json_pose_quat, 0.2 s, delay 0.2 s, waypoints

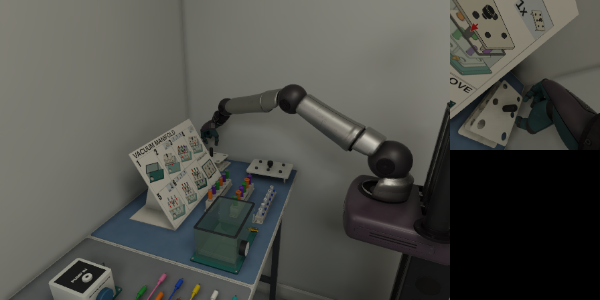R 811 -225 121, 1 -31 -95, 100 2 0, 22, tips 15 21 124, 15 72 126, 6 43 74, -10 40 66, -21 39 60. Base. Camera 112 912 643, 44 -81 -39, -88 -48 -1
{"arm": {"position": [0.811, -0.225, 0.121], "rotation": [0.112, 0.691, 0.706, -0.107], "gripper": 0.022, "thumb": [0.015, 0.021, 0.124], "index": [0.015, 0.072, 0.126], "middle": [0.006, 0.043, 0.074], "ring": [-0.010, 0.040, 0.066], "little": [-0.021, 0.039, 0.060]}, "base": [0.000, 0.000, 0.000]}

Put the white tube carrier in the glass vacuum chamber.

{"arm": {"position": [0.812, -0.223, 0.114], "rotation": [0.107, 0.692, 0.706, -0.107], "index": [0.015, 0.073, 0.125], "middle": [0.006, 0.043, 0.075]}, "base": [-0.001, 0.000, 0.000]}
